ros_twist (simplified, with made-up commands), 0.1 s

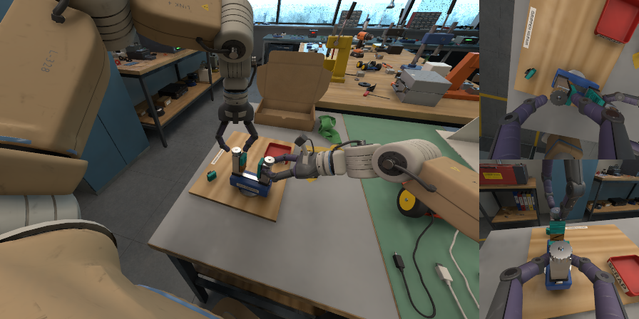R 457 193 134, -7 87 -50, 100 8 0, 23, tips 0 -19 145, 0 20 146. L 440 297 173, 0 0 -100, 55 -83 0, 37, tips 0 27 145, 0 -27 146. Base. Head 34 41. Camera 97 49 500, 62 42 -66, 57 -82 0

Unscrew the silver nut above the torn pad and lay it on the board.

right_twist: {linear: {x: 0.000, y: 0.000, z: 0.000}, angular: {x: 0.00, y: 0.00, z: 0.00}}
right_gripper: {position: 0.008}
right_thumb: {thumb_x: 0.000, thumb_y: 0.000, thumb_z: 0.000}
right_index: {index_x: 0.000, index_y: 0.000, index_z: 0.000}
left_twist: {linear: {x: 0.006, y: 0.002, z: 0.000}, angular: {x: 0.05, y: 0.01, z: -2.08}}
left_gripper: {position: 0.037}
left_thumb: {thumb_x: 0.000, thumb_y: 0.000, thumb_z: 0.000}
left_index: {index_x: 0.000, index_y: 0.000, index_z: 0.000}
cmd_vel: {linear: {x: 0.000, y: 0.000}, angular: {z: 0.00}}
head: {pan: 0.00, tilt: 0.00}
